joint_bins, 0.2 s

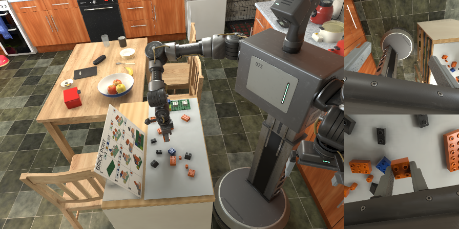R joints 86 43 -116 105 -63 -10 -12, 465 -319 90, 0 0 -100, -31 -95 0, 30. L joints 153 51 -121 135 -80 41 -153, 350 339 462, 0 0 -100, 64 -77 0, 110. Torso joints 884. Base. Camera 831 449 1078, -34 -63 -69, -84 54 -8

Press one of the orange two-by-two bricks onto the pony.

128 132 128 130 128 127 126 2 128 128 128 128 128 128 128 255 128 128 128 128
